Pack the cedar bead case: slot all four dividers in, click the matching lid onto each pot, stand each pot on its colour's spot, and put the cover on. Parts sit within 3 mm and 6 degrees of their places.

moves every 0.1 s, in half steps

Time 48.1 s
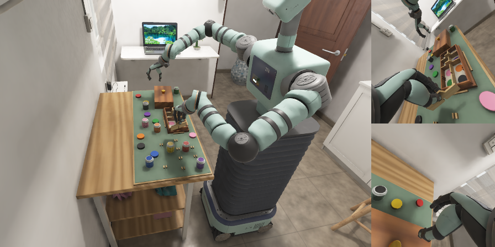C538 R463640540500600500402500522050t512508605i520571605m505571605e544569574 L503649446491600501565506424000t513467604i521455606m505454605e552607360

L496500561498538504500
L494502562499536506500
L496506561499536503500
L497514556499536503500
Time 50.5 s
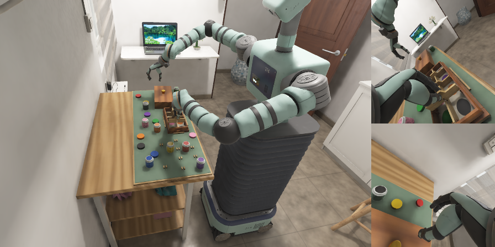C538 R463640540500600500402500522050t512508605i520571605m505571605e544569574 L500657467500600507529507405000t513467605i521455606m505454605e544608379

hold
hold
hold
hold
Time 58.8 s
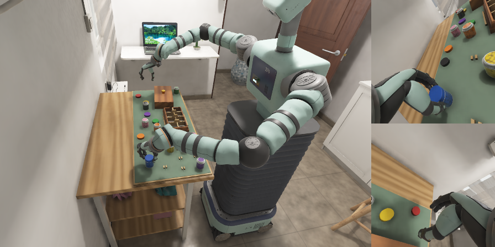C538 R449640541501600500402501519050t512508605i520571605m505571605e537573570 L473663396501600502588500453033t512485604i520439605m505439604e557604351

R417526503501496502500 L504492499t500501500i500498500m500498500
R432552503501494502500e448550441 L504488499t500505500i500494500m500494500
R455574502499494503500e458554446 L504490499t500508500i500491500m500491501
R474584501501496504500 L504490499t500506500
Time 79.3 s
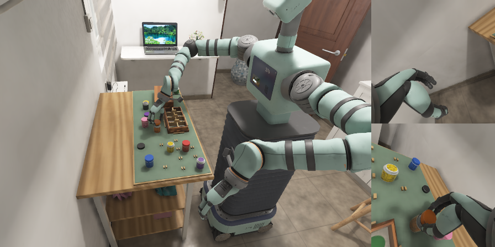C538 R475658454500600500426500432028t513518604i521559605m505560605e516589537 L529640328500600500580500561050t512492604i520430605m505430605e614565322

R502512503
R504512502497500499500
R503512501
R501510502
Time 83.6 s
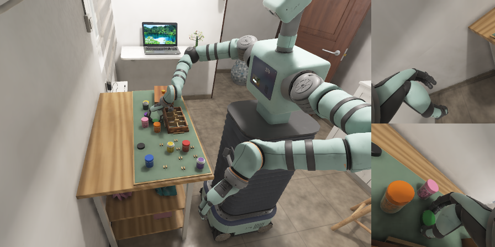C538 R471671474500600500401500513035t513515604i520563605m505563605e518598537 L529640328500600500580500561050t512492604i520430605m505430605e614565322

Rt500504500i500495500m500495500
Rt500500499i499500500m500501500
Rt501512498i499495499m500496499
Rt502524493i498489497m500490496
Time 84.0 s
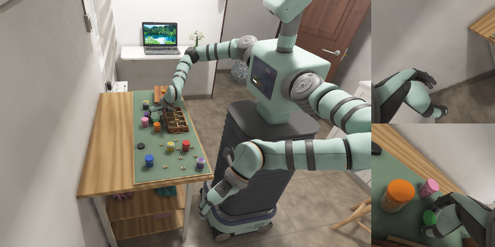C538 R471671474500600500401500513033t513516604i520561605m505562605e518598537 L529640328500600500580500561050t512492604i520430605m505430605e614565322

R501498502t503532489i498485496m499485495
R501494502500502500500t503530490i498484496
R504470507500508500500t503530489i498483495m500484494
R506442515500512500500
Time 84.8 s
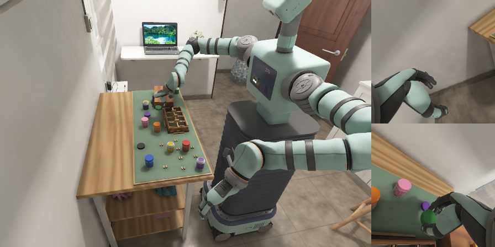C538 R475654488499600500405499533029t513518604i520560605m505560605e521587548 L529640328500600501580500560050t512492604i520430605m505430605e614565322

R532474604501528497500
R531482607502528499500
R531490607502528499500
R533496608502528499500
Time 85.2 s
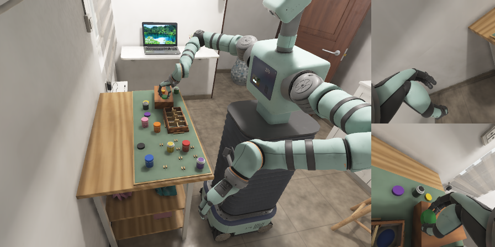C538 R482651511500600500414500551029t513518604i520560605m505560605e531581563 L529640328500600500580500560050t512492604i520430605m505430605e614565322

R533498608502528499500
R533498608500528500500
R531500607500528500500
R531504607502528499500
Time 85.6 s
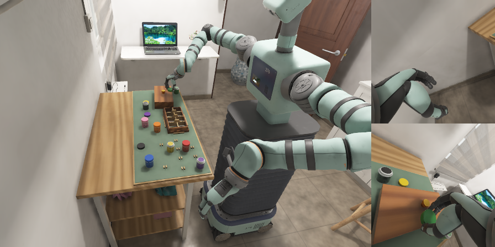C538 R489651534499600499427500568029t513518604i520560605m505560605e543574574 L529640328500600500580500560050t512492604i520430605m505430605e614565322

R531508607502528499500
R531512602500528500500
R527522586500524500500
R520530561502518499500
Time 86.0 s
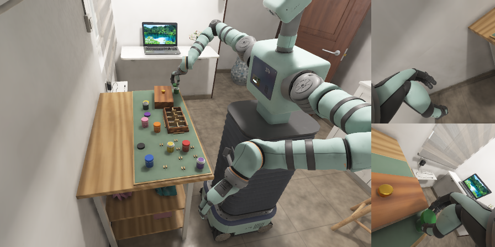C538 R495655556500600499442500582029t513518604i520560605m505560605e554569580 L529640328500600500580500561050t512492604i520430605m505430605e614565322

R512520533502512499500t502530489i498484496
hold
R503498501500500500500
hold
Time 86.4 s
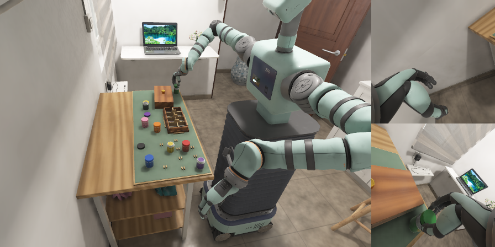C538 R496658560500600500447500585029t513518604i521560605m505560605e554570580 L529640328500600500580500560050t512492604i520430605m505430605e614565322

hold
hold
hold
R500498500
R501498497
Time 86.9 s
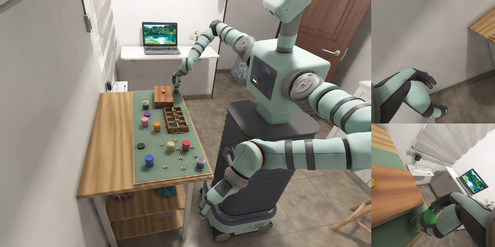C538 R496658560500600500446500584029t512518604i521560605m505560605e554570580 L529640328500600500580500561050t512492604i520430605m505430605e614565322

hold
hold
hold
R503504501498500501500
R504510502495500503500
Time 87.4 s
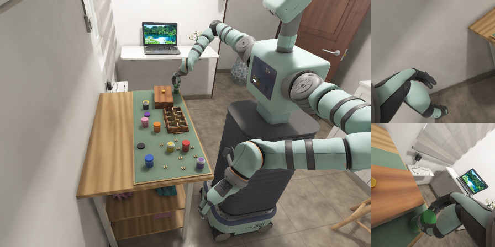C538 R496658560500600499446500584029t512518604i521560605m505560605e554570580 L529640328500600500580500561050t512492604i520430605m505430605e614565322

R503512501e497500499
R503510501e493502497
R503510501e493506497
R501510502
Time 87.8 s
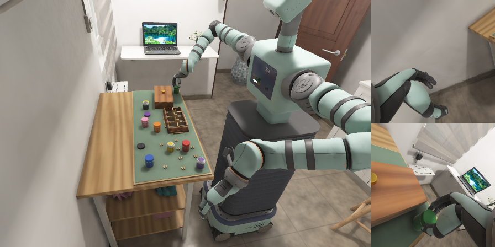C538 R497661560499600498446501584029t512519604i521560605m505560605e553571580 L529640328500600500580500561050t512492604i520430605m505430605e614565322

R501510502
R501514502
R501514502
hold
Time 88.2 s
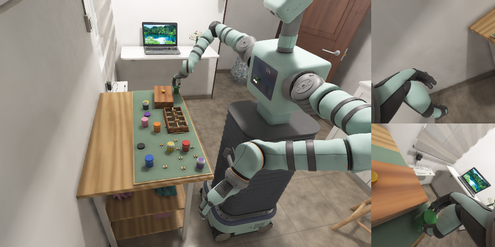C538 R497662560498600498446501584028t512518604i521559605m505560605e553571580 L529640327499600501580500561050t512492604i520430605m505430605e613565322

hold
R503508501t501516496i498492498m500492498
R503506501t500501500i500500501m500499500
R501502502t500499500i500501500m500501500
R503500501t500499500i500501500m500501500
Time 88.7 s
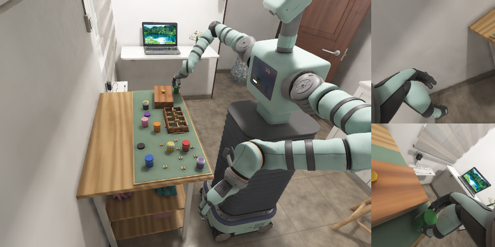C538 R496662560499600498446501584032t512516604i521561606m505561605e553571580 L529640328500600500580500561050t512492604i520430605m505430605e613565322

R503496501t500499500i500502500m500502500
R503492501t500498500i500503500m500503500
R503490501t500491500i500509500m500509500
R501488502m500509500
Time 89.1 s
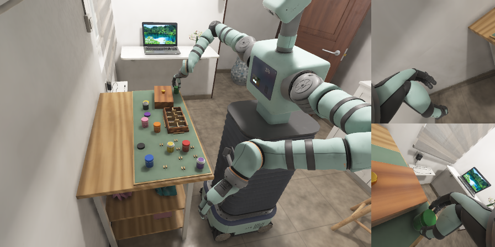C538 R497661560499600498446501584044t512511604i521567606m505568605e553571580 L529640328500600500580500560050t512492604i520430605m505430605e614565322

R501478502t501494500i499506500m500505500
R499466498t501498500i499502500
R482458484500492500500
R463456467500486500500
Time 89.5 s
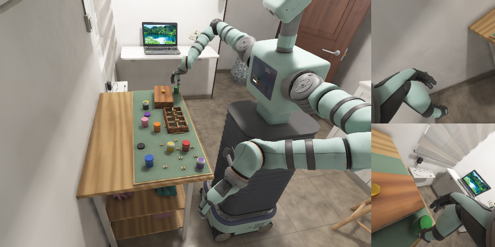C538 R493654557499600498443501582051t513507604i520571606m505571605e554568580 L529640328500600500580500561050t512492604i520430605m505430605e614565322

R443466452502482499500t500501500
R432480442502480499500
R427488439500478500500
R427492439500478500500
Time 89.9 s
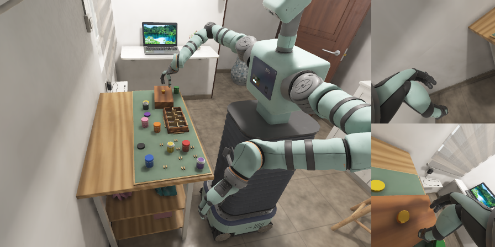C538 R478650545500600498431502572050t513508604i520571606m505571605e545572576 L529640328500600500580500561050t512492604i520430605m505430605e614565322

R428496440501480502500e443524459
R430500439501480502500
R428508437501478502500
R428518440499478503500
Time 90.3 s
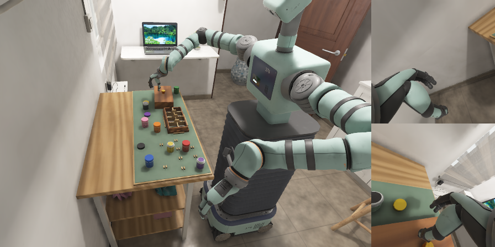C538 R462652531501600499420501561050t513508604i520571606m505571605e533578566 L529640328500600500580500561050t512492604i520430605m505430605e614565322

R434532446499478503500
R443548452501480502500
R463556467501482502500
R483552485499486503500
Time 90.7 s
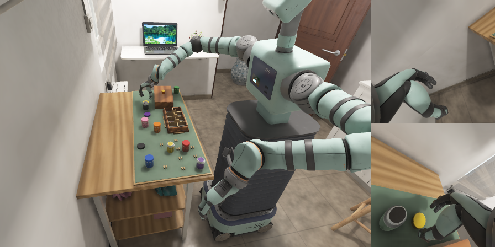C538 R450663522501600500413501549050t513508604i520571606m505571605e525588555 L529640328500600500580500560050t512492604i520430605m505430605e614565322

R495532496499492503500
hold
hold
hold
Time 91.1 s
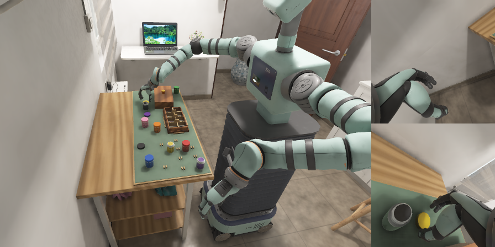C538 R450666522501600500412501547050t513508604i520571606m505571605e525591554 L529640328500600500580500561050t512492604i520430605m505430605e614565322

R501512502501500502500t500503500i500498500m500498500
R503524501t500505500i500496500m500495500
R504524502t500505500i500496500
R502516503t500505500i500495500m501495500
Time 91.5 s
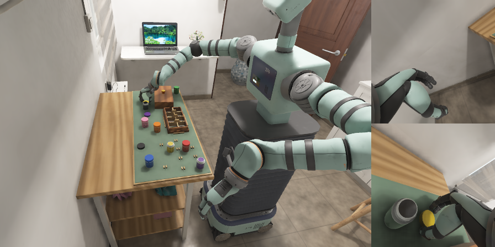C538 R450670522500600500412500547041t513513604i520567606m505566605e525593553 L529640328500600500580500561050t512492604i520430605m505430605e614565322

R503506501t500504500i500495500m501496500
Rt500504500i500495500m500495500
Rt500504500i500494500m500496500
Rt500504500i500494500m500496500
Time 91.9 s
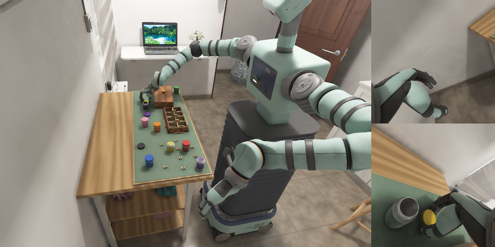C538 R450671522500600500412500547033t513516605i520562606m505562605e525594553 L529640328500600500580500561050t512492604i520430605m505430605e614565322

Rt500499500i500493500m500501500
Ri500493499m500501500
R503494501500498500500t500507499i499495499m500496499
R503472498500492500500t501522495i499491497m499490497
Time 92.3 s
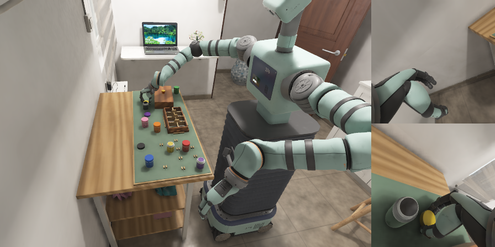C538 R450670522500600501411500545032t513515605i520559606m506560605e525594553 L529640328500600500580500561050t512492604i520430605m505430605e614565322

R505444489500486500500t503532490i498488496m499486495e503464515
R516430467500478500500t502524493i499489497m500490497e503456515
R529430444500472500500t503525492i498487496m500489496
R538452424499470498500t503528491i498485496m500487496
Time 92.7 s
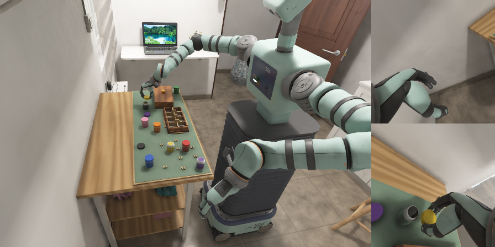C538 R454656513499600501404499529029t513518604i521560605m505560605e526586556 L529640328500600500580500561050t512492604i520430605m505430605e614565322

R542478409499468498500t503531488i497483495m500485494
R543492403500468500500
R545496402499468498500
R545496402499468498500e479506466
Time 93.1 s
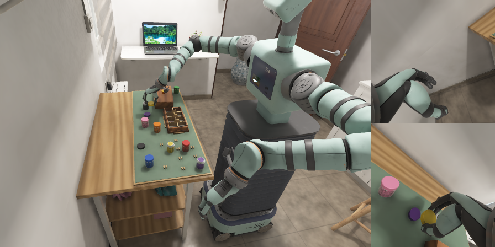C538 R464655491500600501400500505029t513518604i520560605m506560605e523586553 L529640328500600500580500561050t512492604i520430605m505430605e614565322

R546496404500470500500e479506461
R547498405500470500500e479512459
R544496405497470499500e480512456
R544498405499468498500
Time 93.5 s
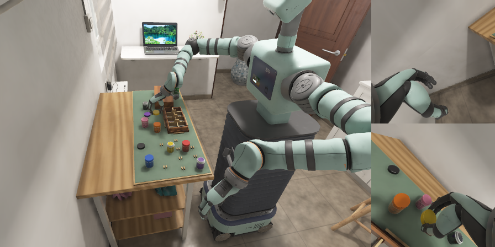C538 R473655469500600500402500481029t513518604i520560605m506560605e518588543 L529640328500600500580500560050t512492604i520430605m505430605e614565322

R544498405500468500500
R545498406500470500500
R545498406497470499500
R544498405497468499500e487510434
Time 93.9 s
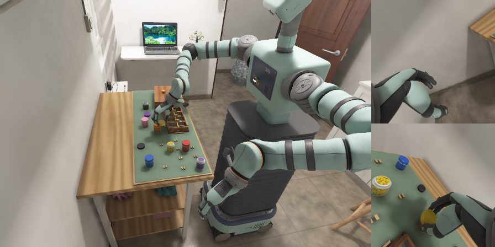C538 R482655447500600500409500458029t513518604i520560605m506560605e514592531 L529640328500600500580500561050t512492604i520430605m505430605e614565322

R544498405500468500500e489506430
R547500405500470500500e492510428
R544504408497470499500e498514429
R538508421497472499500e501514437
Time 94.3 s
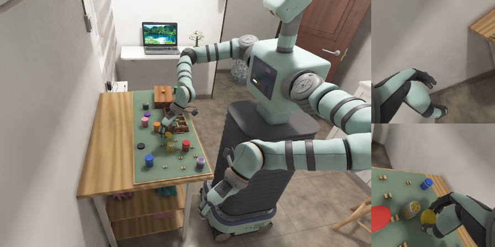C538 R492656426500600501421500438029t513518604i520560605m506560605e513594515 L529640327500600500580500561050t512492604i520430605m505430605e614565322

R531510438498478501500
R518506466498488501500
hold
R502498503t504531488
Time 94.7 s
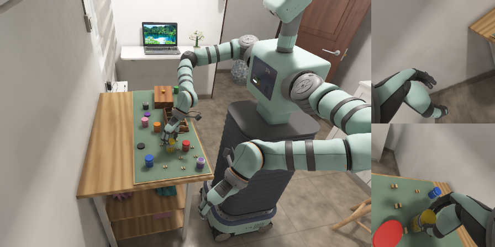C538 R495658419500600500426500432029t513518604i520560605m506560605e513595508 L529640328500600500580500561050t512492604i520430605m505430605e614565322

R502498503
hold
hold
R502496503
hold
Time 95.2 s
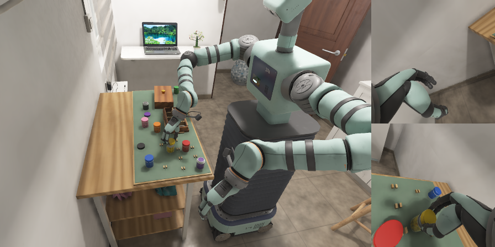C538 R495658420500600500426500433029t513518604i520560605m506560605e513596508 L529640327500600500580500561050t512492604i520430605m505430605e614565322

hold
hold
R501504504499500498500
R498512504496500498500
R499512503
